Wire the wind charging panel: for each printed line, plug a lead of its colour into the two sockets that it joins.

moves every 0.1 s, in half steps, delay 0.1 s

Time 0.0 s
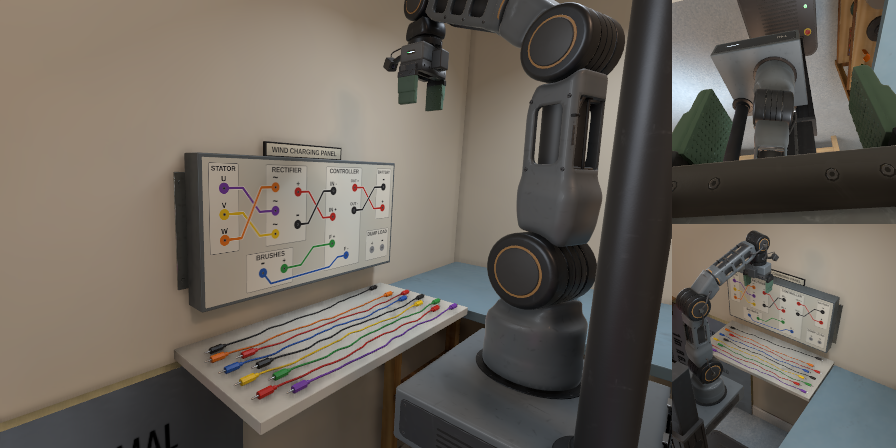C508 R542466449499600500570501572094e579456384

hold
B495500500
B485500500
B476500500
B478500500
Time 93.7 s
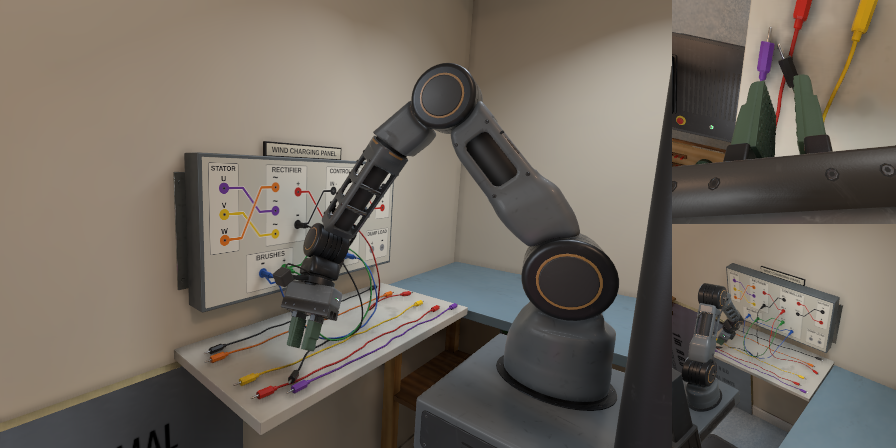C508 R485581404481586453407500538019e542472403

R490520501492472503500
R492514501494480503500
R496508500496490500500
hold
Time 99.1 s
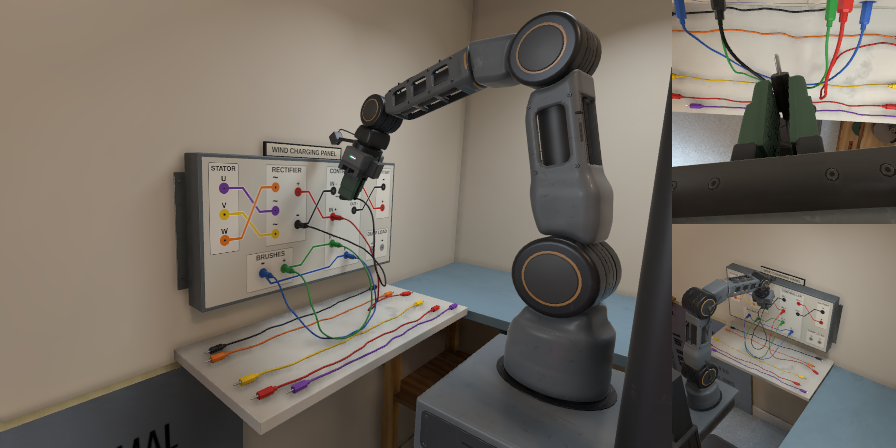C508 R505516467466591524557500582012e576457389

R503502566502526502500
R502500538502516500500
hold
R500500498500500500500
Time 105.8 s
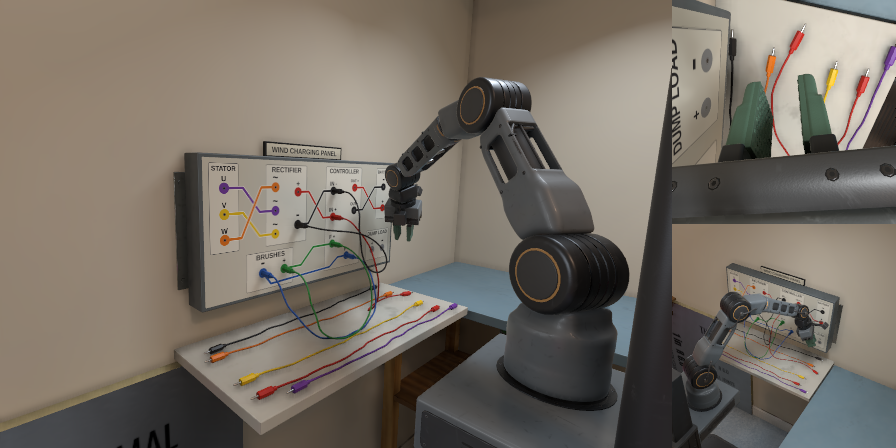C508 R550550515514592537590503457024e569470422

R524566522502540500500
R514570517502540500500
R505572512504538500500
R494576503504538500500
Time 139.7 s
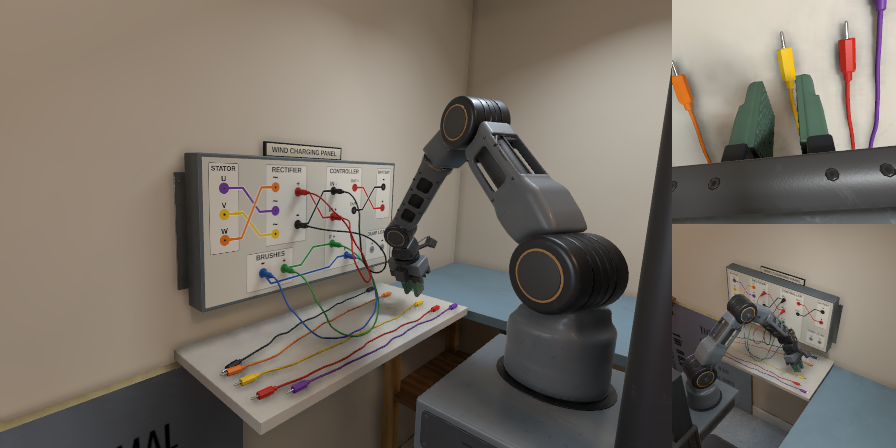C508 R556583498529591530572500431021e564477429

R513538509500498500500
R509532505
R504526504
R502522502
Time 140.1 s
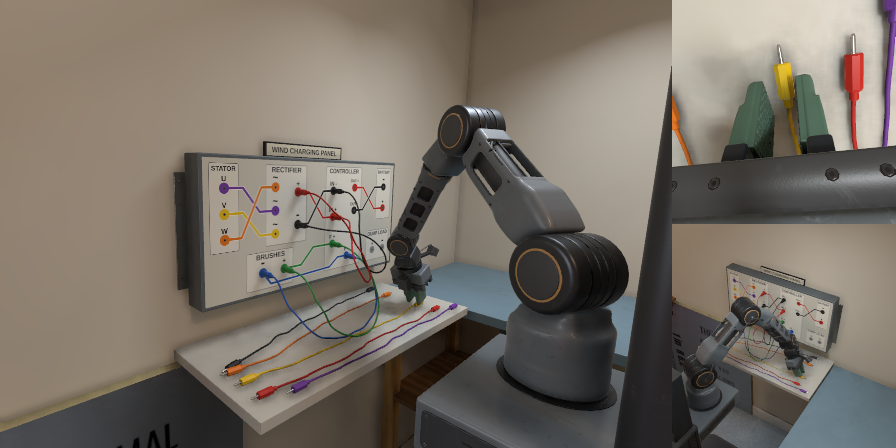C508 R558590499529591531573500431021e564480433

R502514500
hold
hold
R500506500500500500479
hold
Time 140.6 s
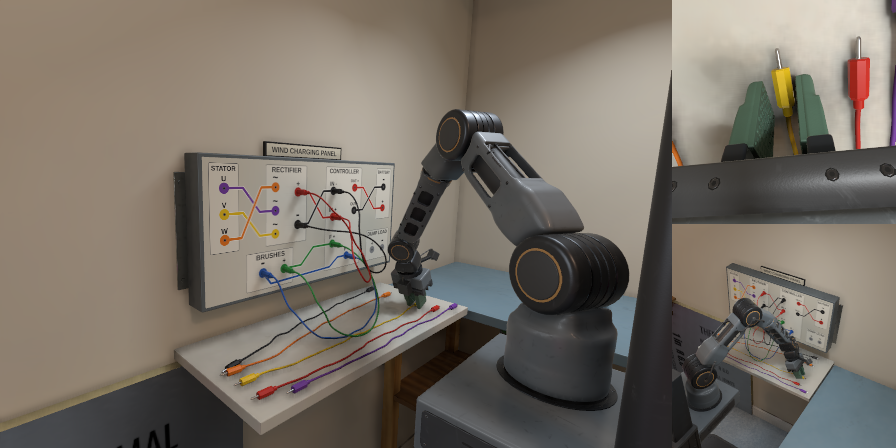C508 R558593500529591531573500432021e564482434

hold
hold
hold
hold
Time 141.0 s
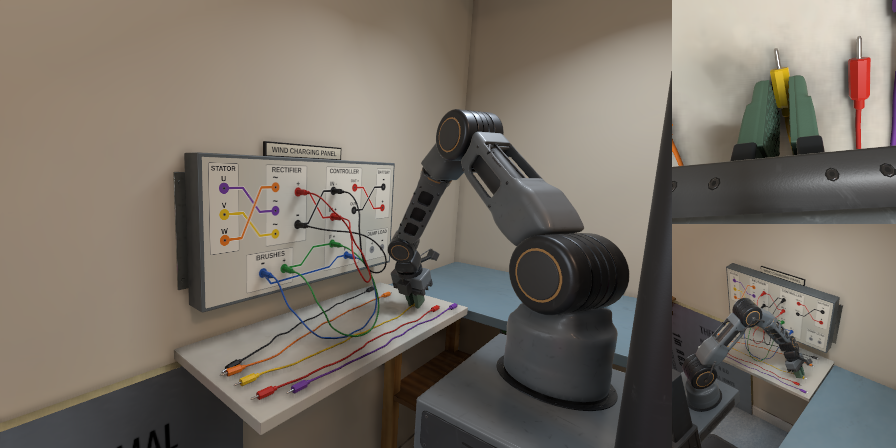C508 R558593500529591531573501432012e564482434

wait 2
R501478492498500500500
R506452477496496500500
R527448451494486505500
R544466427493478507500
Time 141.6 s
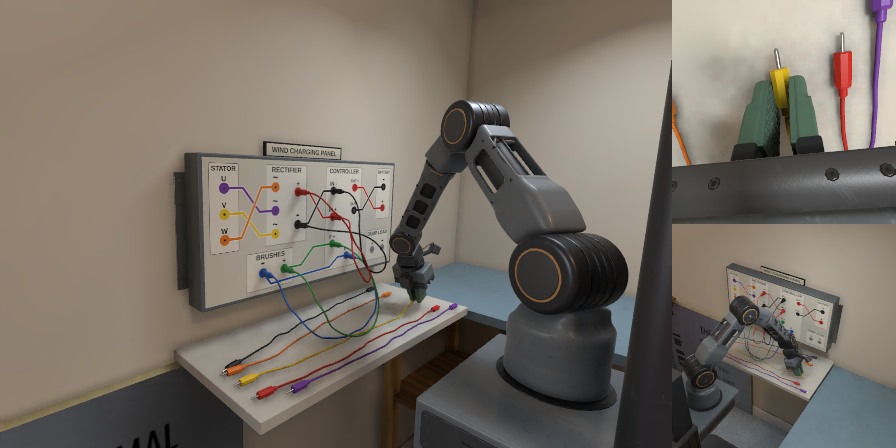C508 R559586496527591531575500433012e565478431

R531480414491472507500
R500486409488468505500
R467492413490464503500
R443496420492464503500
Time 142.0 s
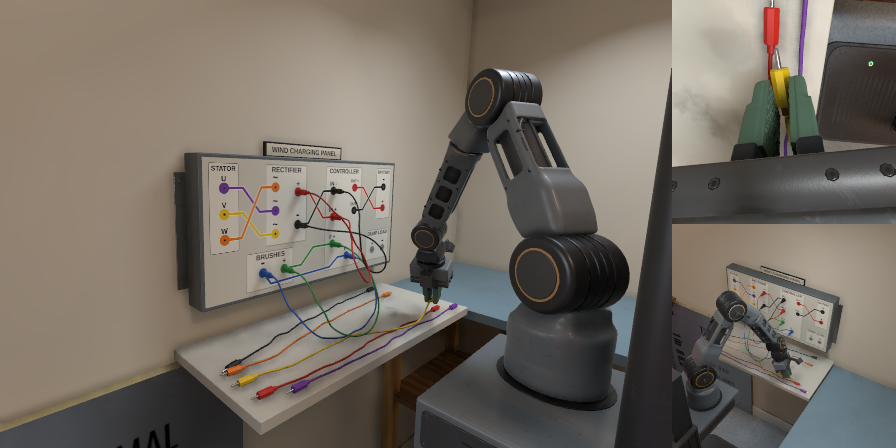C508 R563582478517594529587500451012e572467418

R429498423492464503500
R425498423492462503500
R425498423492462503500
R423498424492462503500
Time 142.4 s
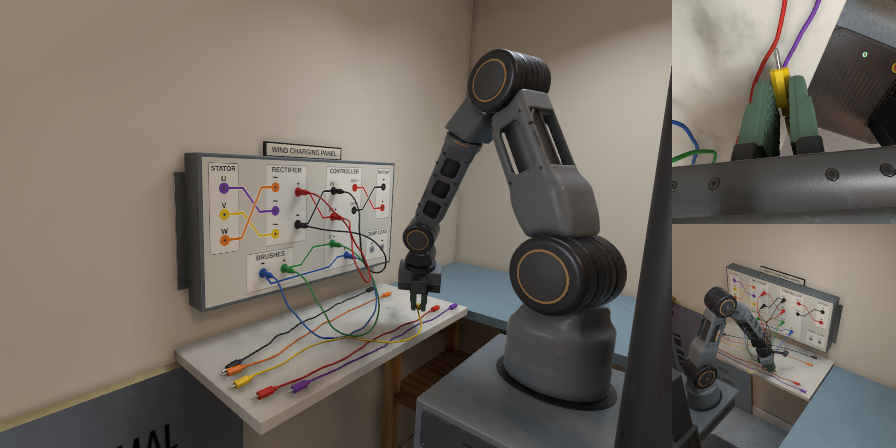C508 R549581462507596528597500477012e569463408

R423498424492462503500
R425498422492462501500
R425498422492462501500
R425500422492464501500
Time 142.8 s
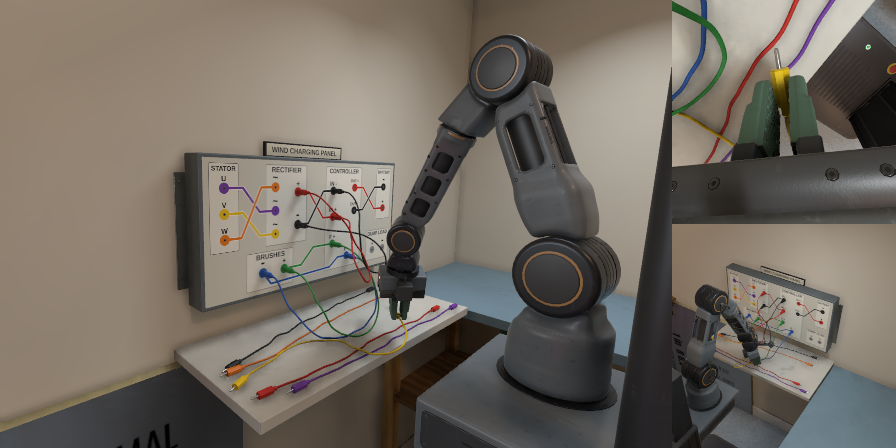C508 R532580443499597523600500507012e566460399

R423500422494462499500
R425498422494462499500
R423496422492462499500
R422490426492464499500
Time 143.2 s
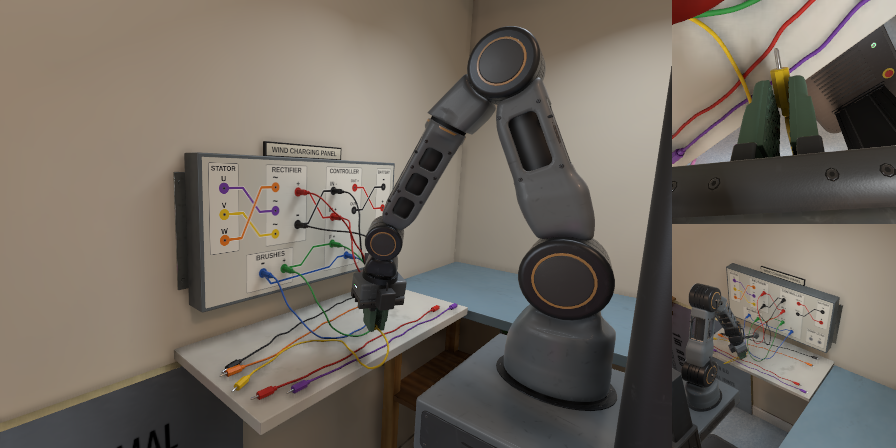C508 R519580428494598519595499531012e562460395

R417476440496466500500
R411460459500468502500
R412442485504474504500
R418430509507482505500
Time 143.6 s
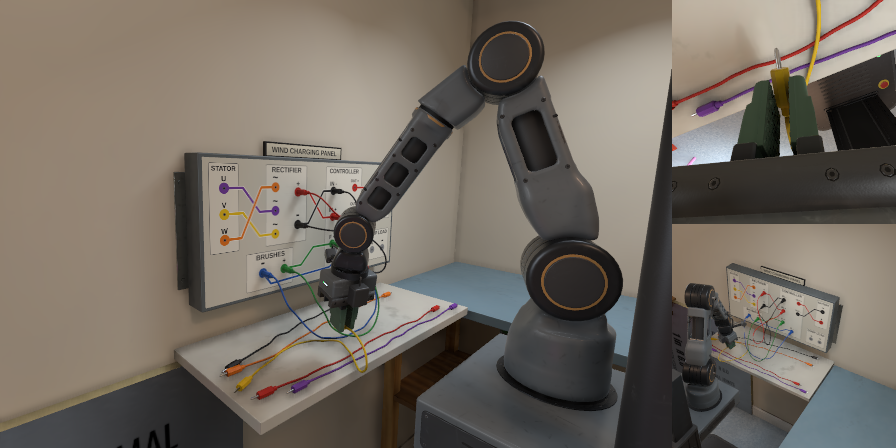C508 R501573417490598516585500553012e559461390

R427422528509488505500
R432420539511490507500
R435422549511490509500
R439426555511490509500
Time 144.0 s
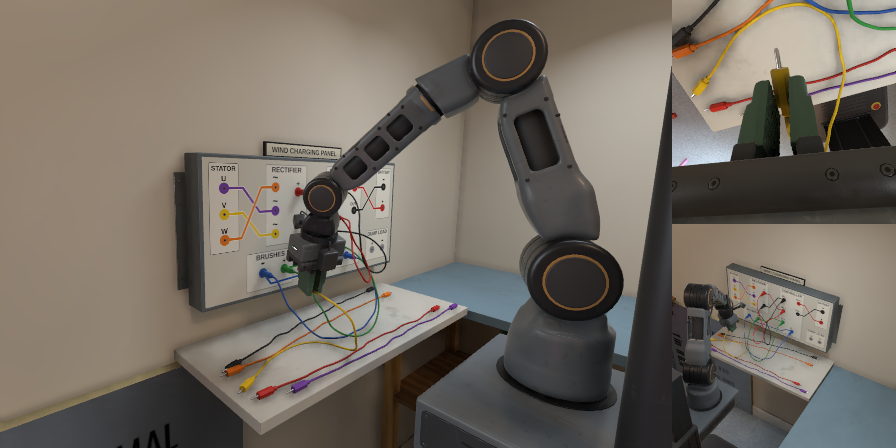C508 R486557424484596521579500561012e559460389

R447432564513486511500
R455440571513484511500
R472452573511484511500
R487464566511486509500
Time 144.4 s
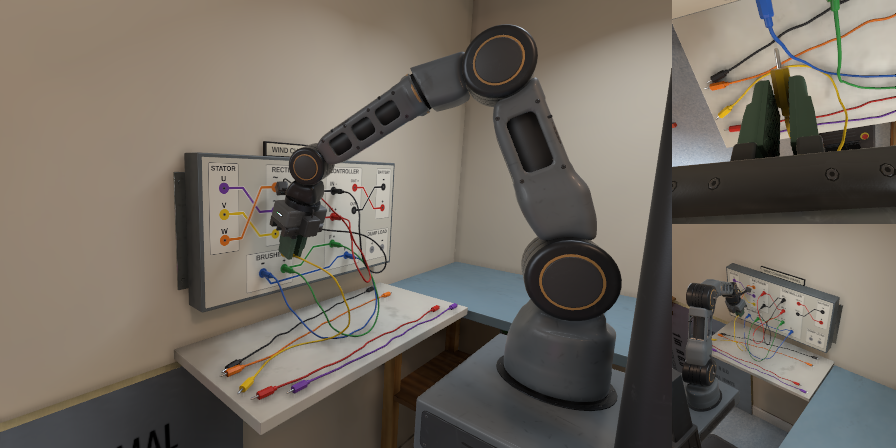C508 R475543437474593527573500569012e558461392

R496482539
R500494514502498504500
hold
R500500498500500500500
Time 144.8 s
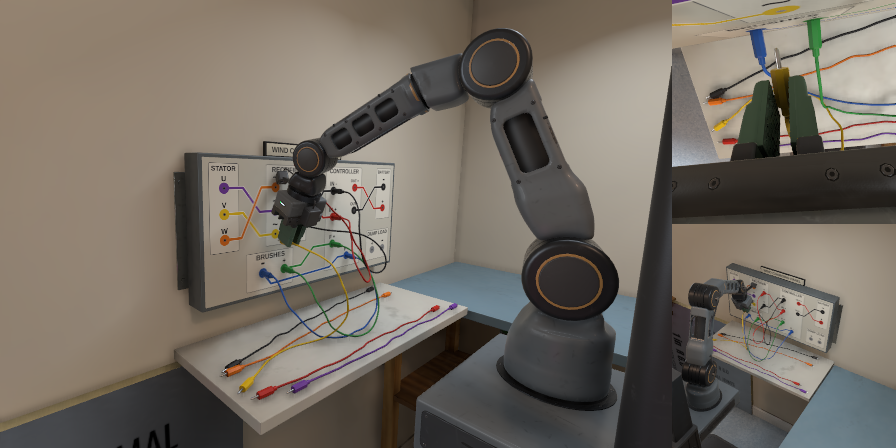C508 R474540445469591529569500572012e558462394

hold
R500500500
R500498502
R499492508500498500500
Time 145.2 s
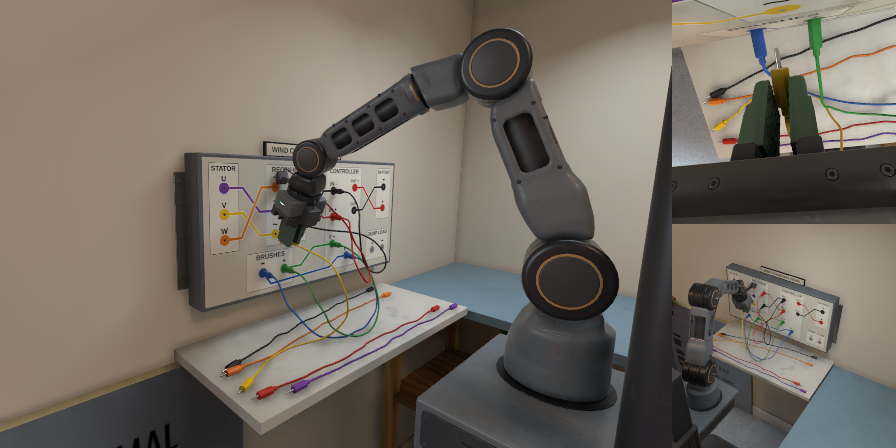C508 R474540445469591529569500572012e558462394

R498486516500496500500
R496488519
R494492519
R492498515
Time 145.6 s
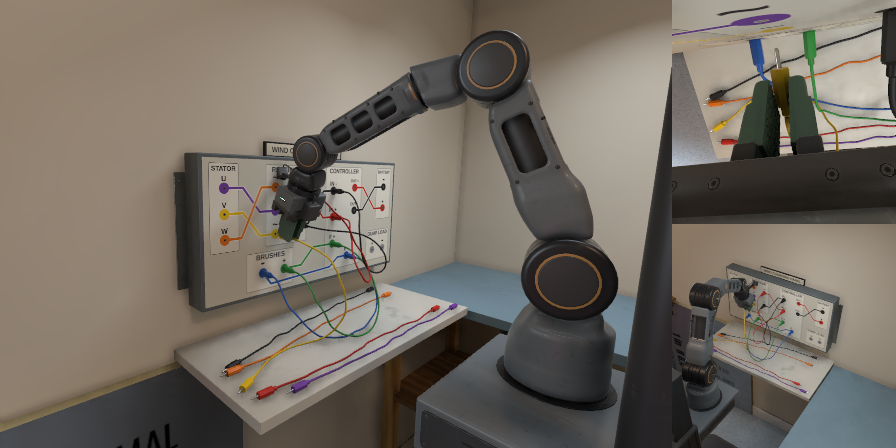C508 R473537448469591528568500574012e558462395

R491498511
R489500511
R487500513
R486500516
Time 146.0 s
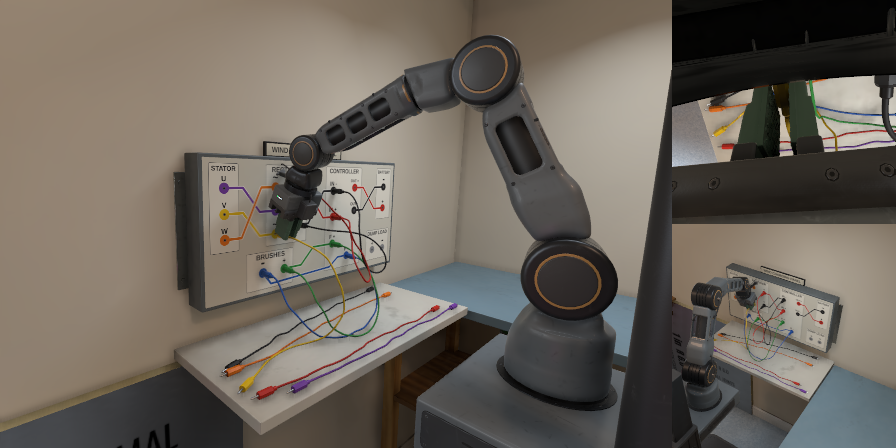C508 R471537450469591528568500574012e556463396

R484500516502500502500
R482500518
R482500518
R486500516
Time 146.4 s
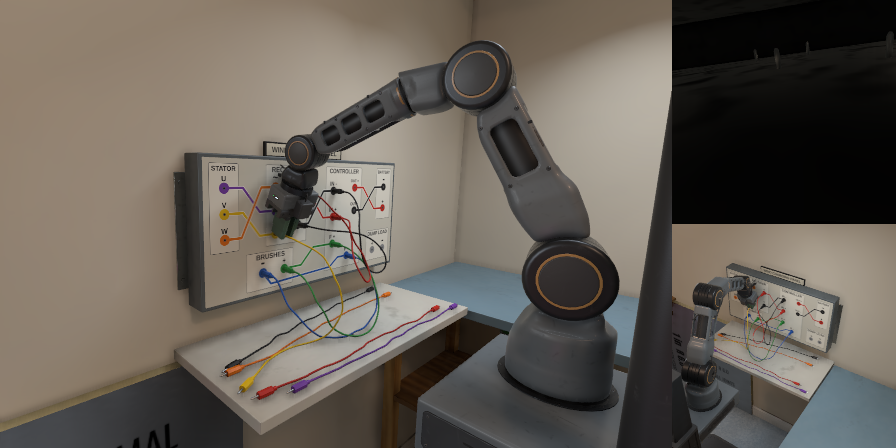C508 R469537452470591528568500573012e553464398

hold
hold
hold
R495500507
R502500500
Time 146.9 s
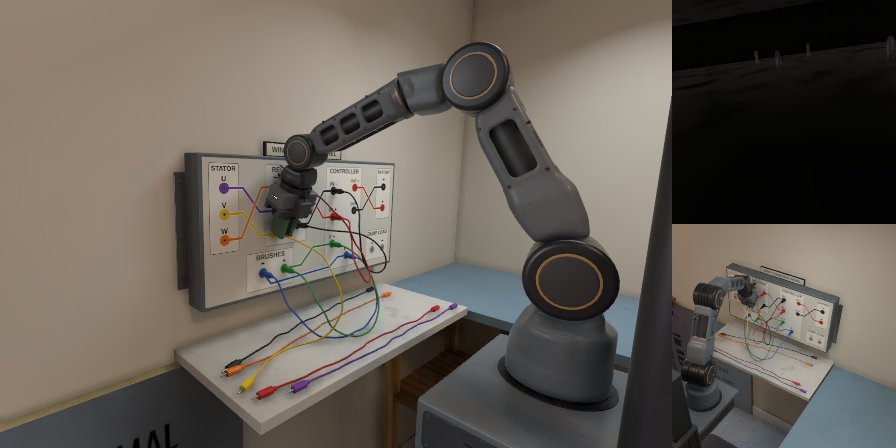C508 R468537452470591528568500573012e553465398

R504500498
hold
hold
R502500502500500500515
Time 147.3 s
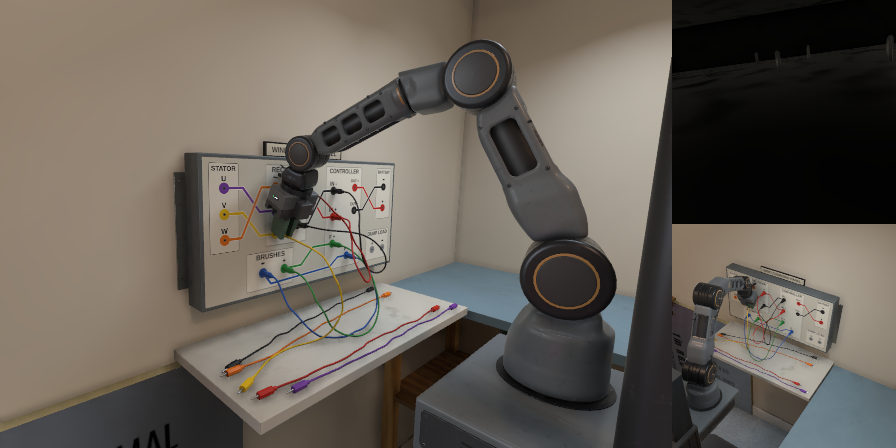C508 R468537452468590529568500574012e554464398

R500500502
hold
hold
hold
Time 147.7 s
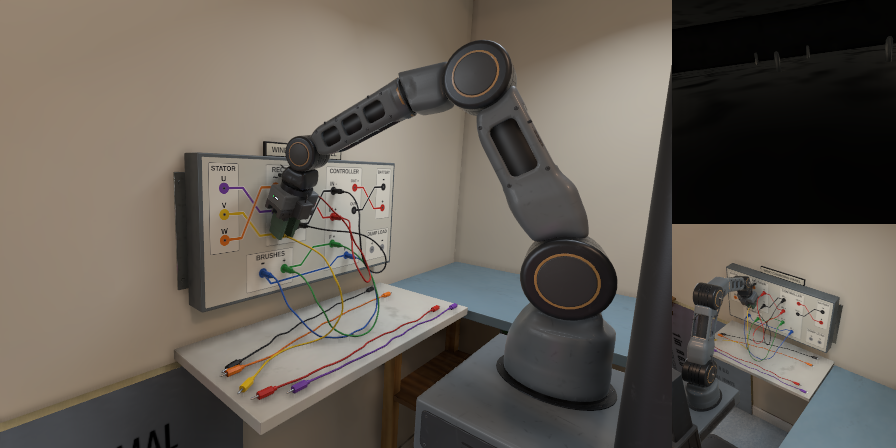C508 R469537452468590529568500574026e554464398

hold
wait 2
R509476489
R515454474500496498496
R514456446498482498500
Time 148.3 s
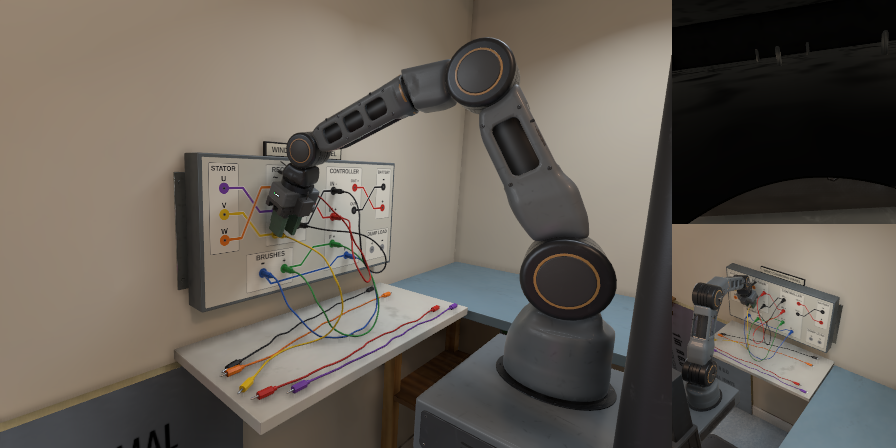C508 R470534451468590529567500574027e555464397

R506478427498470498494
R502498427498464498500
R503512437500462498500
R504522447500462498500
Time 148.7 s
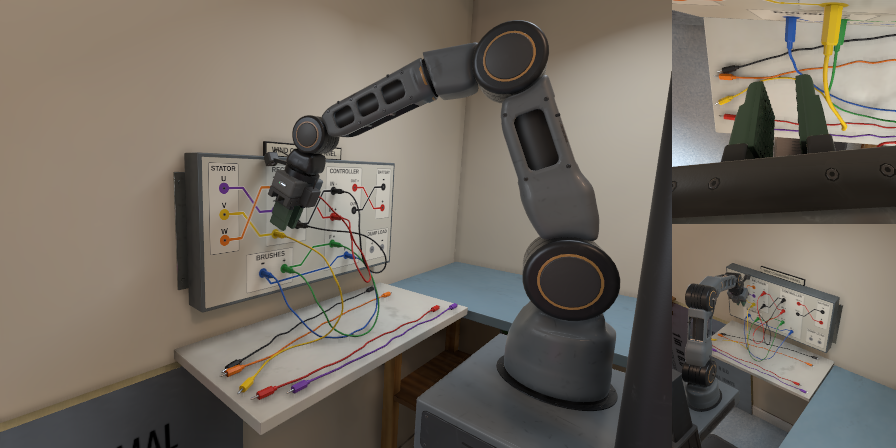C508 R471530437464591521550500587021e562460391

R505526451498462500500
R507528455498462500500
R507530457500462500500
R507532457500462498500
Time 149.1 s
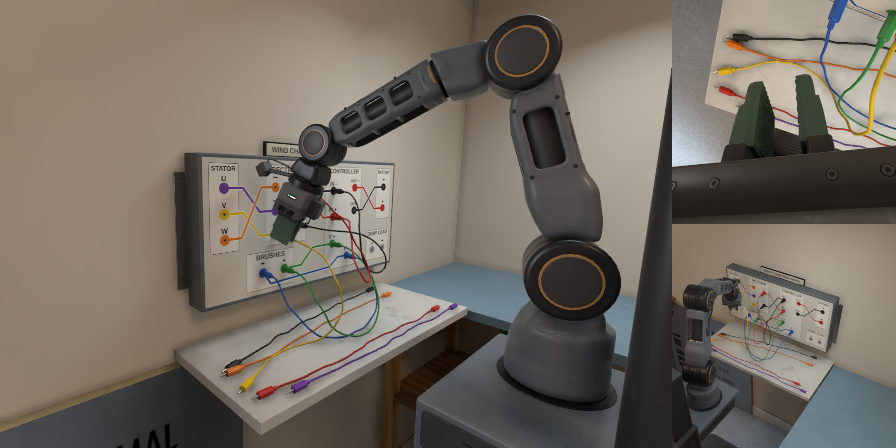C508 R473536426460591510524500597021e565459389

R507532457500462498500
R510532459500462500500
R510532461498460500500
R508532461498462500500
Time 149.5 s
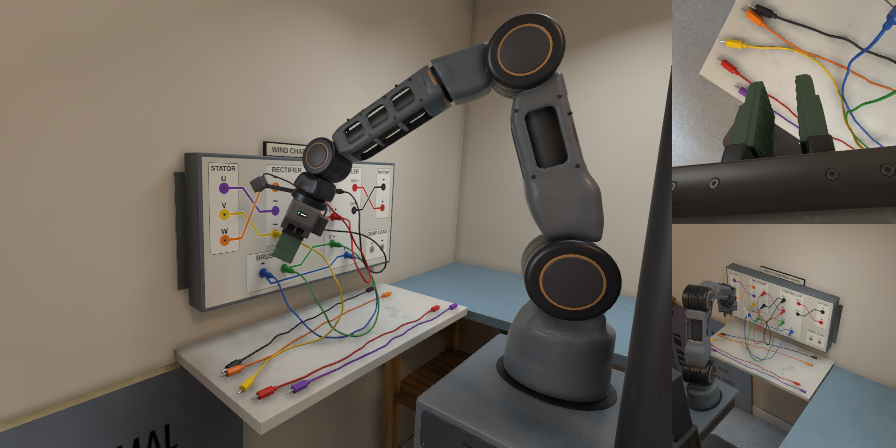C508 R475543417459591499496500600021e565459388

R508534459500462498500
R510534459500462500500
R510534459500462500500
R510534461500462500500
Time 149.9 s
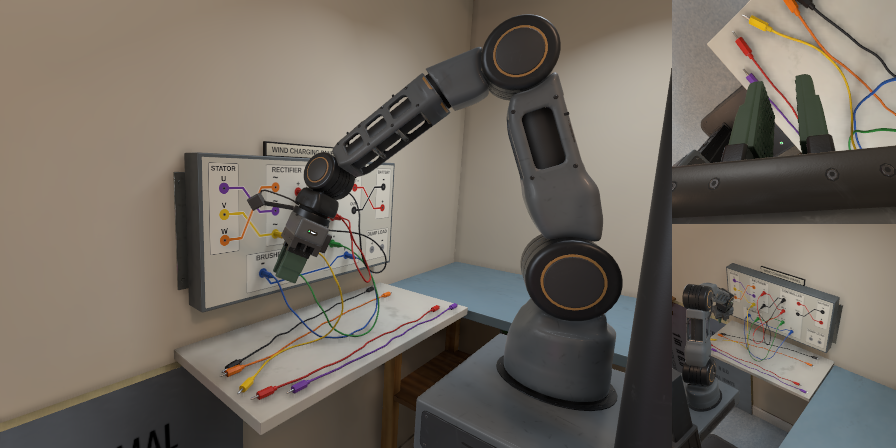C508 R477550409461591487468500595021e563459389

R510534461500460500500
R508534461500460500500
R508536463500462498500
R508536463500462498500
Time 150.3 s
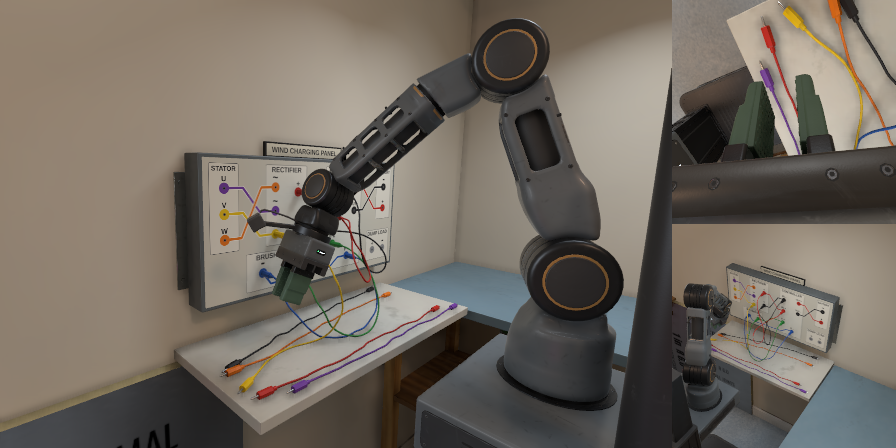C508 R479557400467591477442500582021e560460389

R506538465500462500500
R505538467498462502500
R505542467498462500500
R501544472500462500500
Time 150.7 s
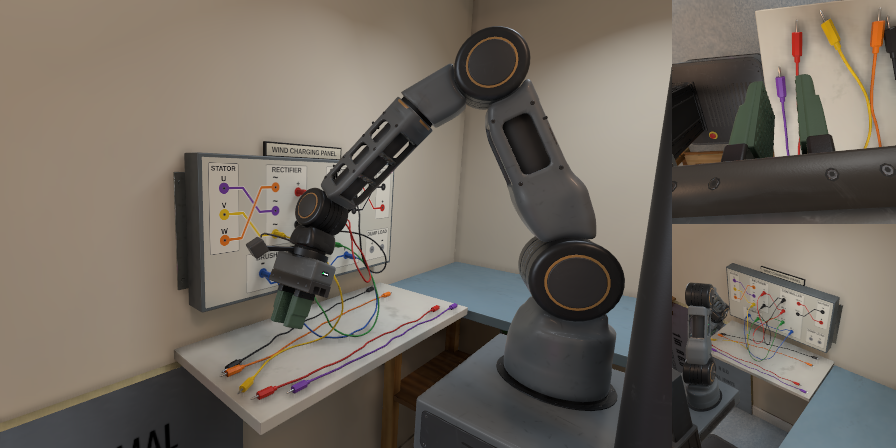C508 R480567392476591467420500559021e552464390

R495548476500462500500
R488554485498464500500
R478556498498466500500
R458546525498474500500
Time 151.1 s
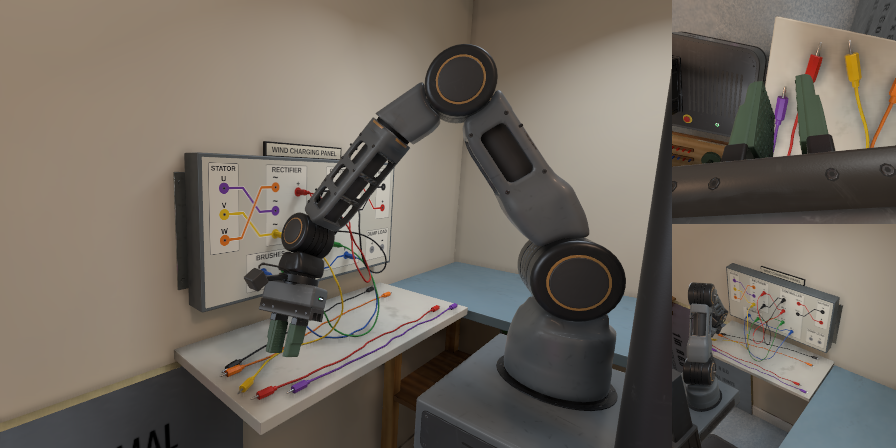C508 R479577388484591462408500538021e544468392

R443532546498484500500
R442518557
R451510549
R471504531
